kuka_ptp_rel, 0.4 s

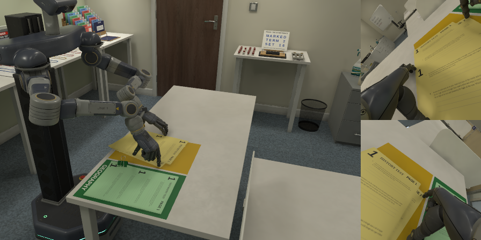R joints 40 87 -103 87 66 -62 61, 552 -182 784, -21 2 -98, 97 -9 -21, 72, tips 15 -12 123, 15 106 123, 6 44 74, -9 40 66, -21 39 60. L joints 28 60 -96 105 22 -90 82, 466 60 757, 0 5 -100, -99 -10 -1, 96, tips 15 37 106, 21 -130 107, 4 -130 108, -12 -131 104, -31 -125 83. Torso joints 469. Base. Camera 967 -1122 1490, -25 86 -45, 96 29 3

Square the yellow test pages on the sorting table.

R: PTP_REL {A1 -1.84, A2 -0.76, A3 0.08, A4 -2.06, A5 -0.23, A6 0.05, A7 -0.10}
R: GRIP(71.6)
L: PTP_REL {A1 -0.03, A2 -0.02, A3 -0.01, A4 -0.19, A5 0.02, A6 0.15, A7 -0.05}
